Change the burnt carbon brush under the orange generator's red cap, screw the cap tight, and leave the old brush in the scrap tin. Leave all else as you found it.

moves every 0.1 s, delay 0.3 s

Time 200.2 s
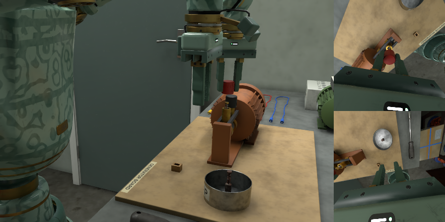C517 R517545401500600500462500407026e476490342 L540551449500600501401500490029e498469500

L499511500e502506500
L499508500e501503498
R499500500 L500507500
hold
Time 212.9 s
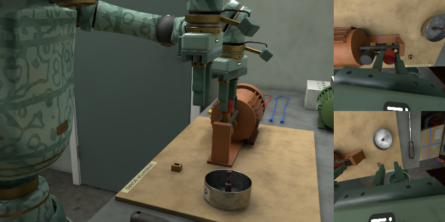C517 R517545401500600500463500407026e476490342 L540561450501600501425501434029e502518509

L500496499499553500500
L500498499499541501500
L500499500499527501514e495517492
L500500500499513501500
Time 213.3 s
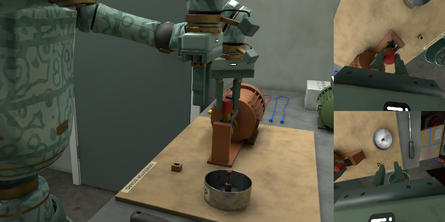C517 R517545401500600500463500407026e476490342 L540561450501600501400501505029e501523508

L499501500
hold
L498499499500498500500
L499499499500487500500e499500500
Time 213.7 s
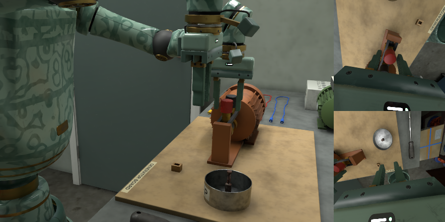C517 R517545401500600500463500407026e476490342 L540561450500600500405500530043e499527506

L499500500500473500500
L499500500500459500500
L499499500500451500500
L500499500500447500500
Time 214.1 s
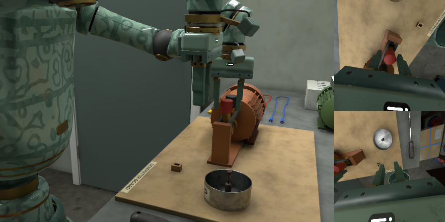C517 R517545401500600500463500407026e476490342 L540561450500600500401500511043e499526506

L499499500500445501500
L499499500500445501500
L499499501500445500500
L499500500501446500500
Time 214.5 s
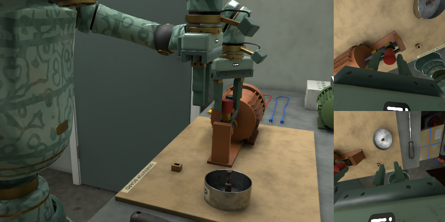C517 R517545401500600500463500407026e476490342 L540561450500600500419500442043e501521508

L499499500500445501500e502491502
L500499500500445501500
L500499501500445500500
L499499500501446500500
